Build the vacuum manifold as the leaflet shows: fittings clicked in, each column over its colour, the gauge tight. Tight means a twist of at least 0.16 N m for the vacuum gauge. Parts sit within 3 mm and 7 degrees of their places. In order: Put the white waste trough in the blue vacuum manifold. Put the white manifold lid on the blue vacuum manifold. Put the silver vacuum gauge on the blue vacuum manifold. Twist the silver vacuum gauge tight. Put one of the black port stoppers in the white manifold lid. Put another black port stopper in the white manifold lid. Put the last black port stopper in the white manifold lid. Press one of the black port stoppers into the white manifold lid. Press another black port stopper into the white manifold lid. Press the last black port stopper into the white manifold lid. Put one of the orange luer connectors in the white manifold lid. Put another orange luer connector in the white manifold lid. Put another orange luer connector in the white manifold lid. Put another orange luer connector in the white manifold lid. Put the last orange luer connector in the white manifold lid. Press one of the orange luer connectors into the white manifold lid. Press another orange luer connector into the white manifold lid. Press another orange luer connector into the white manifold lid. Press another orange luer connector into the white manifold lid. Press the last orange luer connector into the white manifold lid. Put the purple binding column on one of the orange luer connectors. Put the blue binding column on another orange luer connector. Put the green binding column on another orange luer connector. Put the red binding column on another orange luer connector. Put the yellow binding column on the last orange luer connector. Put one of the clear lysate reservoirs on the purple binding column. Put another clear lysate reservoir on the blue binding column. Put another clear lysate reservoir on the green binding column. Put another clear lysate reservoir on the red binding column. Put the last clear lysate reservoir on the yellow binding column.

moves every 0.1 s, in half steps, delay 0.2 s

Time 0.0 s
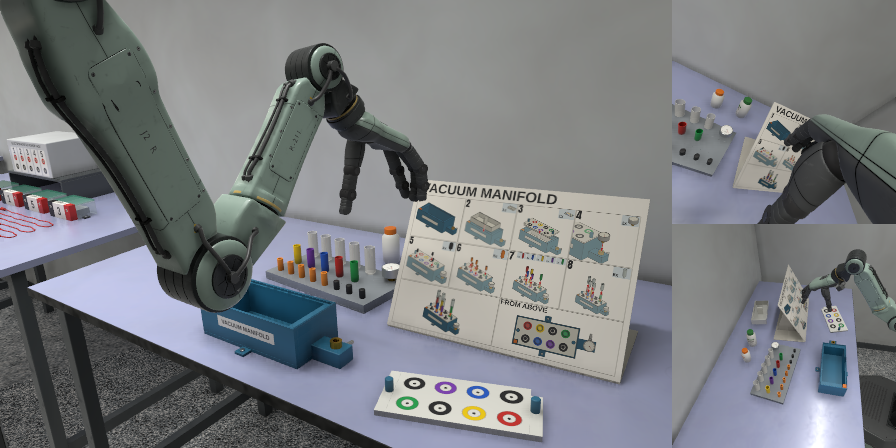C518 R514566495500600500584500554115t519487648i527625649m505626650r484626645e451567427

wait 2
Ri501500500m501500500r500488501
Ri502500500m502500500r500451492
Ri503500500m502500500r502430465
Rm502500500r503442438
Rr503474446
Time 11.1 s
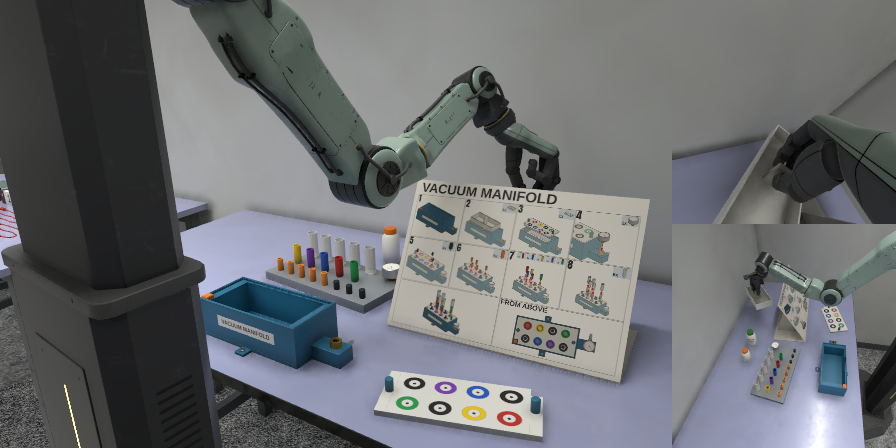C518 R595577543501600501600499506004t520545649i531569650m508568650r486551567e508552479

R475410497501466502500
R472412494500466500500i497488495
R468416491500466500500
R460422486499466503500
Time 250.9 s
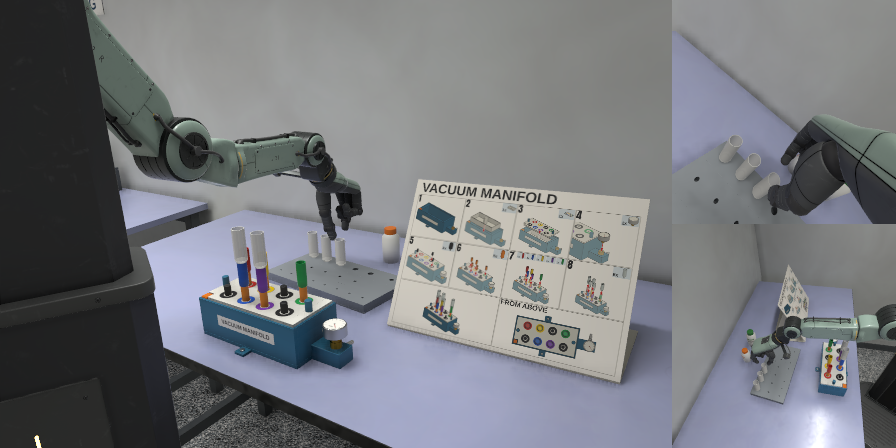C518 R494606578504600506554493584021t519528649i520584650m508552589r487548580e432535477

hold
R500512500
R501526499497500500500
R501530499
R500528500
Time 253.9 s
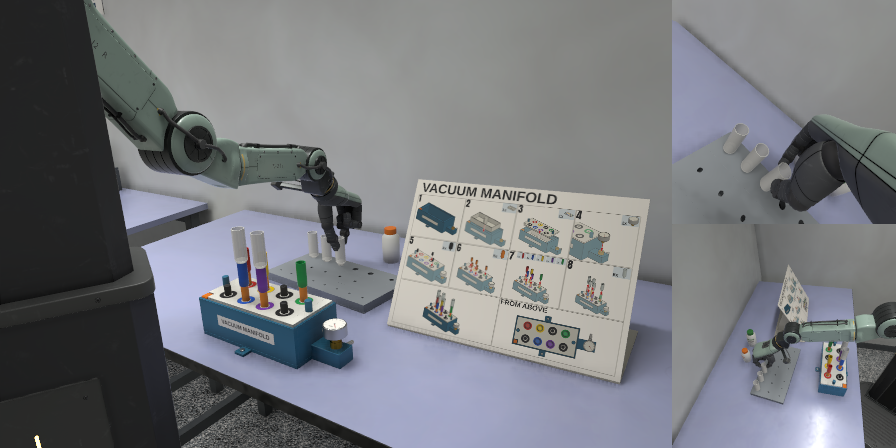C518 R495612578504600505554494584007t519537648i522575650m509552578r487550570e433534478

R492446459
R490450447t503516495m500501499r500501499
R487456435
R485460425
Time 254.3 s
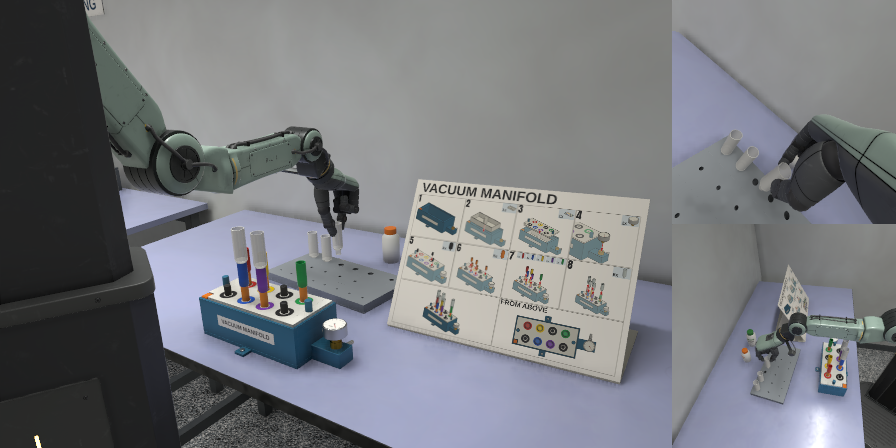C518 R493600570504600506554493584008t520537648i522575650m508553576r487551568e428541469

R482458414
R482456406
R480458402499498501500
R479460400
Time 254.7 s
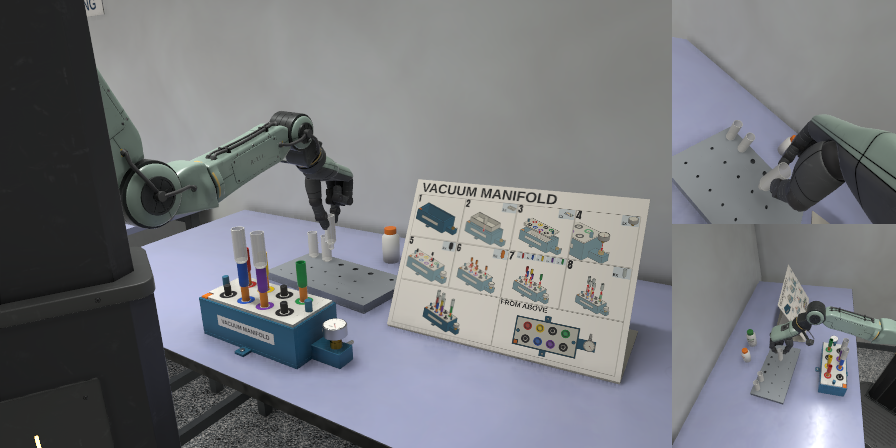C518 R489592554504600506554493584008t520537648i522575650m508554576r487551567e422547458

R480462402
R480462402
R482462400
R482464400496498502500
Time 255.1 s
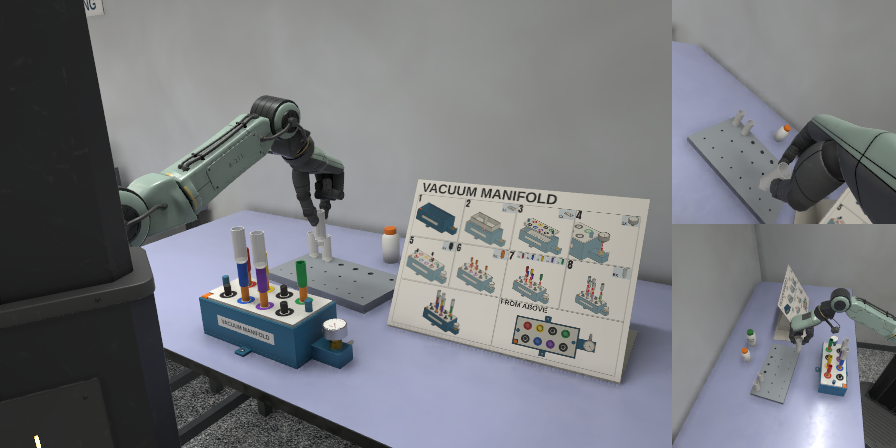C518 R485582532504600506553492585008t520537648i522575650m508554576r487551567e414553444

R480466402
R480470410
R484474421
R487482432
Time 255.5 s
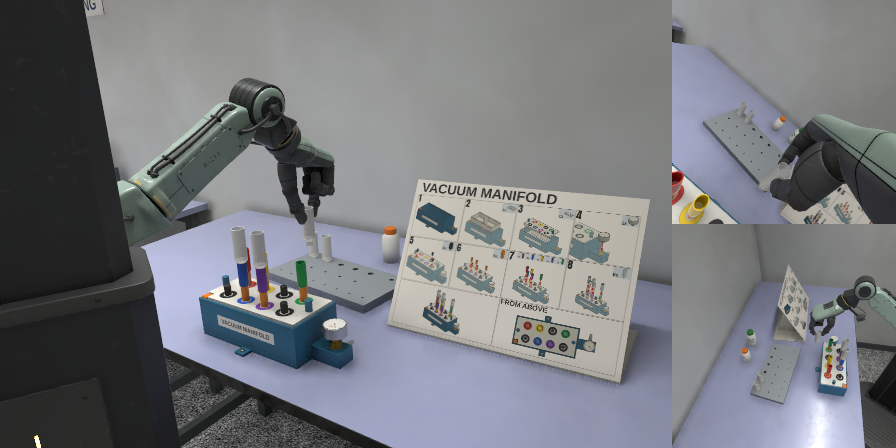C518 R480574511504600506552493585008t520537648i522575650m508554576r487551567e406555433

R490490444
R493498461
R497506477
R500510492
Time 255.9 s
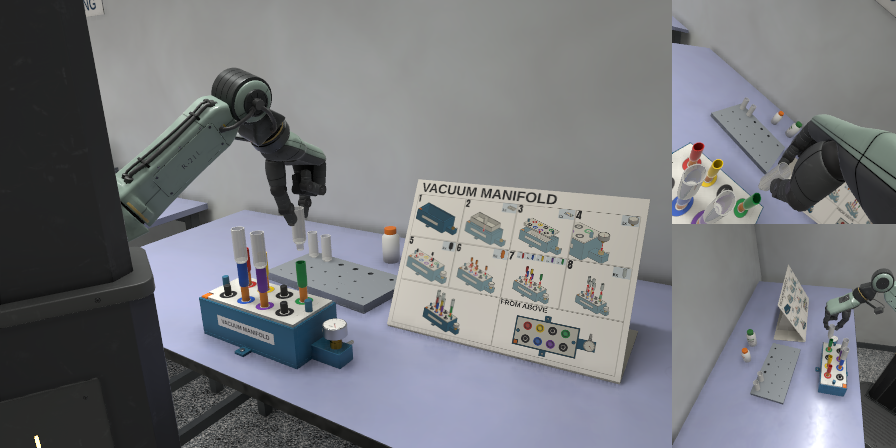C518 R477571496504600505552494585008t520537648i522575650m508554576r487551567e398556427

R501508499
hold
hold
hold
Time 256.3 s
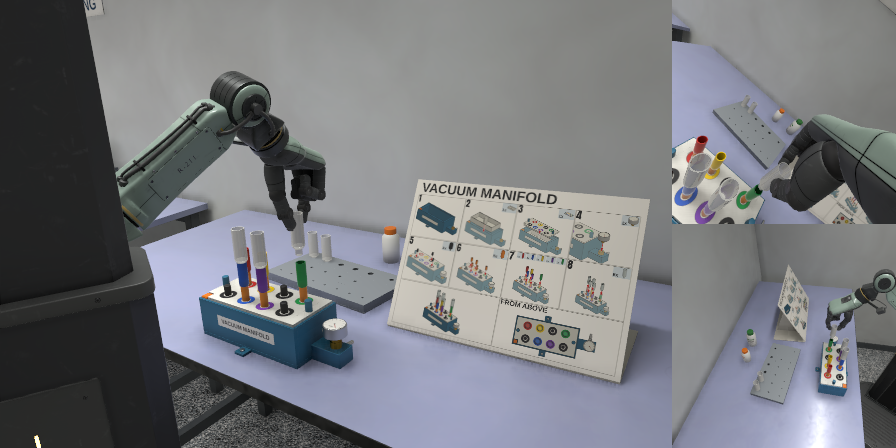C518 R477572495504600505552494585008t520537648i522575650m508554576r487551567e397556426

R501508499
R503516497500500497500
R501514499
R500510500
R500510500
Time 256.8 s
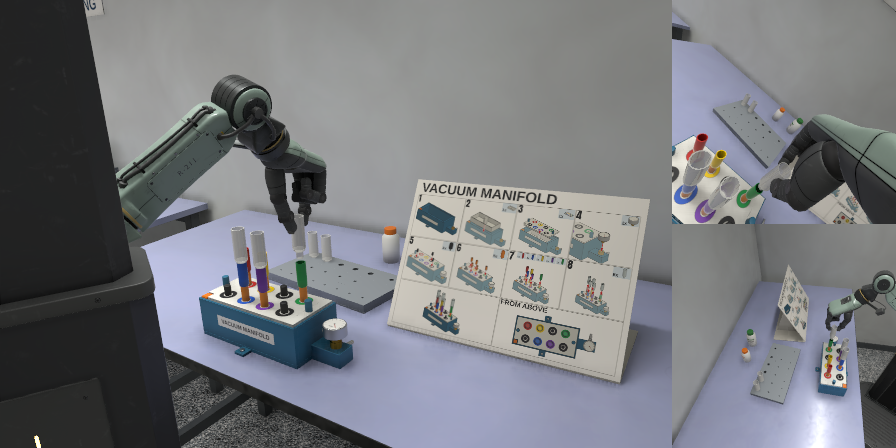C518 R478574494505600504552494585008t520537648i522575650m508554576r487551567e396556425

R500510500
R500510500
R500510500
R500510500
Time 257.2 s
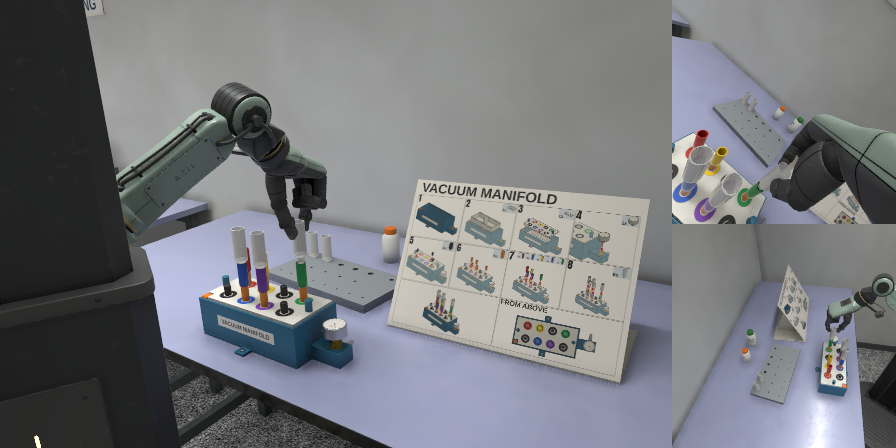C518 R478577494505600504552494585008t520537648i522575650m508554576r487551567e395556425

R500510500
R500508500
hold
R499502499
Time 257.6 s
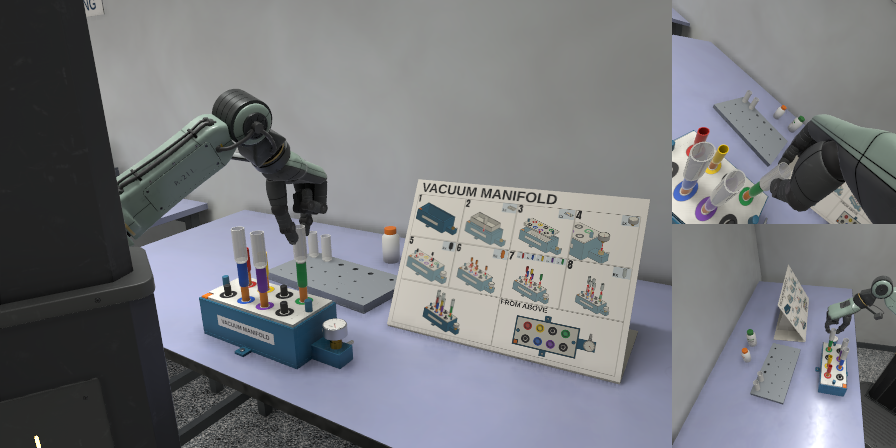C518 R478579495505600504552494585008t520537648i522575650m508554576r487551567e394556425

hold
hold
hold
Rt501508498i501491498
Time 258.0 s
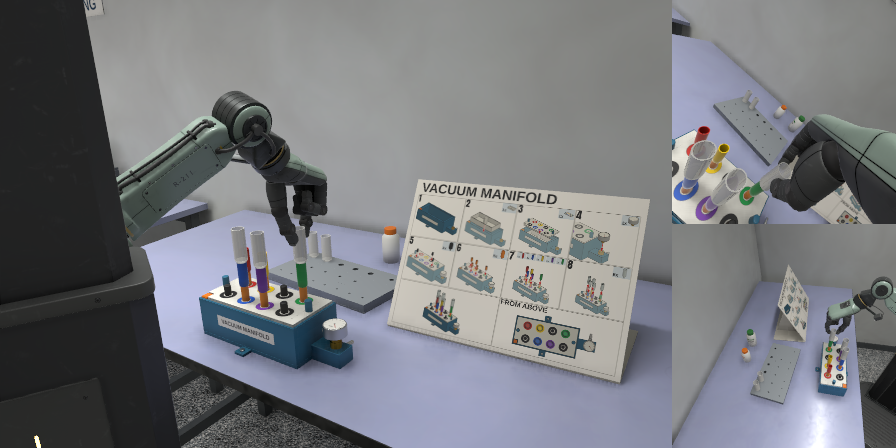C518 R478579494505600505552494585008t520537648i522575650m508554576r487551567e394556424

R500504500t500499500i500499500
R500502500i500501500
hold
Rt501500500i500501500
R500498500t500499500i500501500
Rt500495500i499505500m500500501r500500501
R500494500t499492500i498508499m500499506r500498506
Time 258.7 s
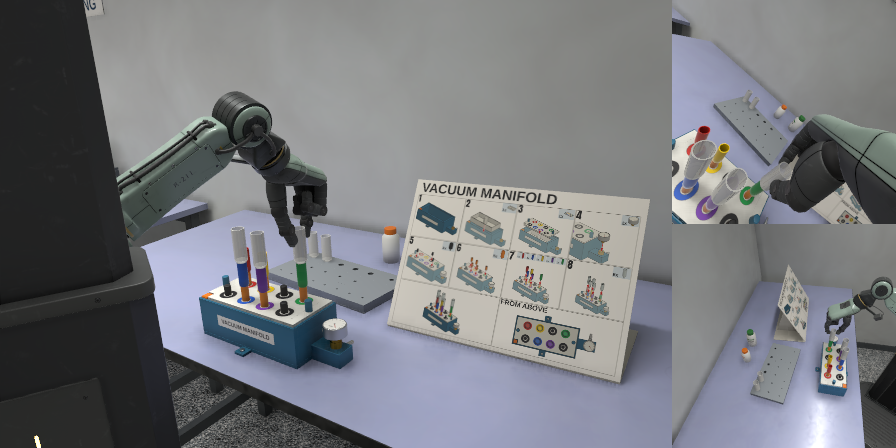C518 R478579494505600504552494585011t521535648i521577650m508554576r487551567e394556424

R500476500i498506500m500498509r500497508
R500456503t499497500i499503500m500498509r500497508
R502434510m499500507r500499506
R502418524m499501504r500500504
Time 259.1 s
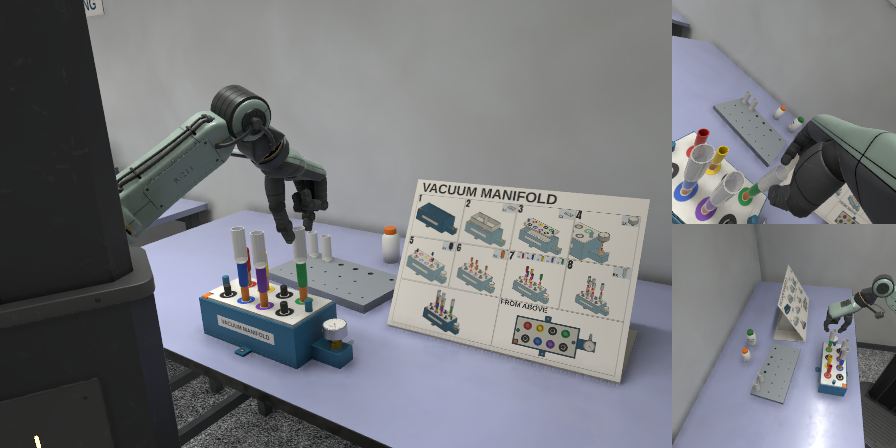C518 R477574494505600505552494585021t520528648i520585650m509551584r487548575e396556425

R506424552501498501500
R508440579m500501502r500500502
R509460599r500500501
R509480607500498500500
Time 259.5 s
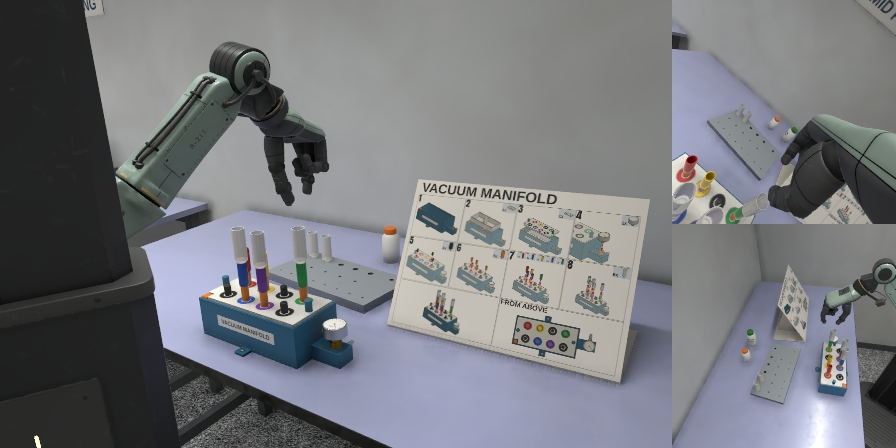C518 R479558505505600505552493585022t519528648i520585650m508552588r487548579e409555434

R507492609m500500501
R509498607
R509504607503498500500
R510510609
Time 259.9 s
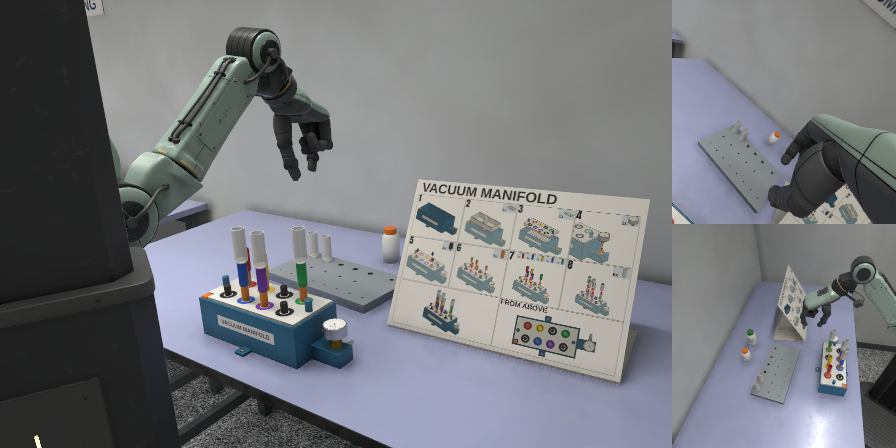C518 R480555529504600504551494586022t519528648i520585650m508552589r487548580e419551449

R512514607
R510516606501498499500
R509526604
R510538600503498500500
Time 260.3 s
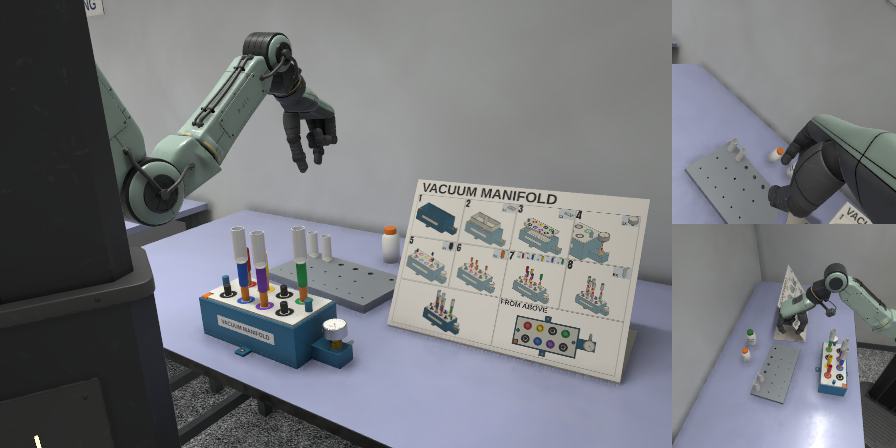C518 R482558553504600505550494587022t519528648i520585650m508552589r487548580e424545463

R508552593
R507566583
R508580571
R506590558504498498500
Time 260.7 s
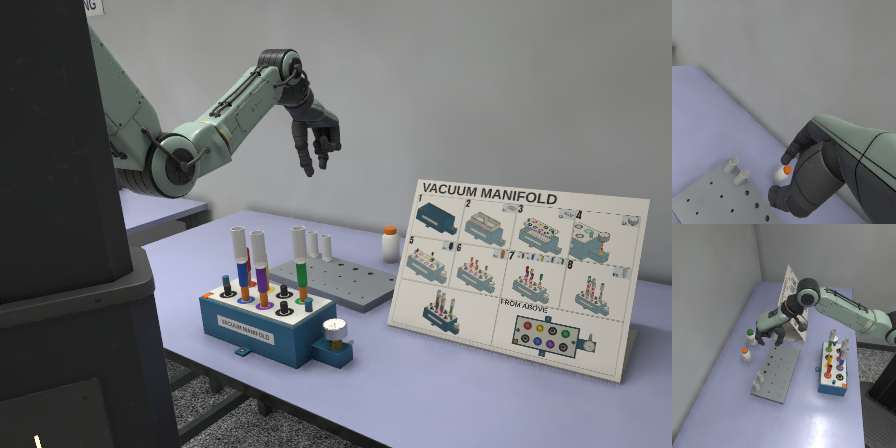C518 R484569574503600504549495587022t519528648i520585650m508552589r487548580e427539474

R504598542
R504600528
R503592517
R502580510
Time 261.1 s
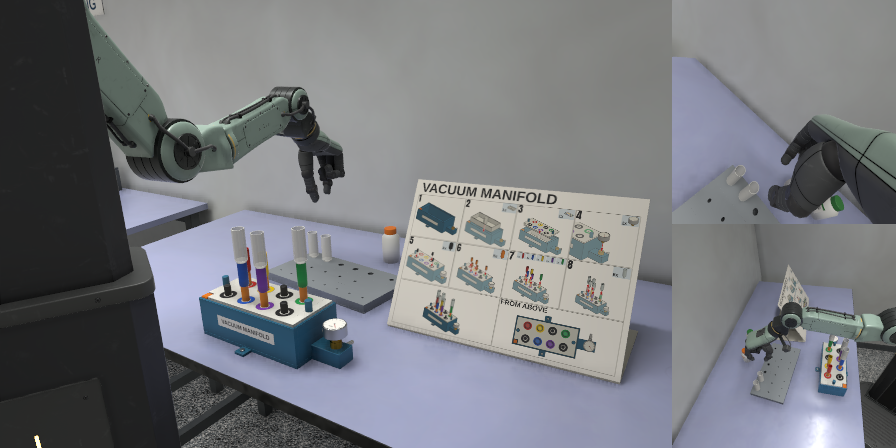C518 R485586584503600505548494588022t519528648i520585650m508552589r487548580e428536478

R500568503
R501554499
R503536497
R501522499
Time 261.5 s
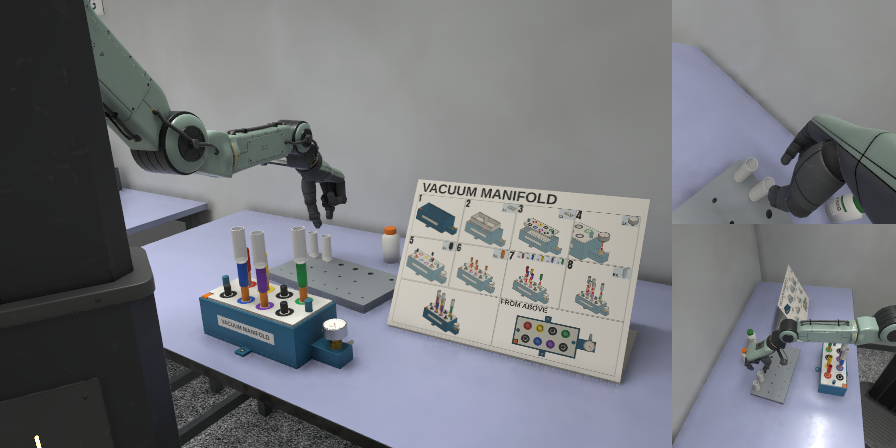C518 R485603587503600506548493588022t519528648i520585650m508552589r487548580e430533482

R500512497
hold
hold
hold
